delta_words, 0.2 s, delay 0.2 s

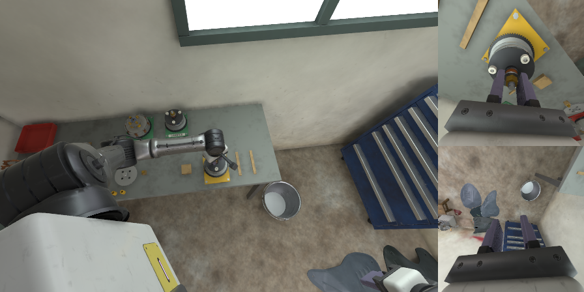R 329 470 -108, 0 100 1, -44 -1 90, 35. L -16 784 302, 0 100 0, -80 0 -60, 25. Base. Head 54 65. Camera 898, 0 91 42, 100 0 0

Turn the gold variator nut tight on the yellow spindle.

R right 0 L ccw 5 close 12 B500500500
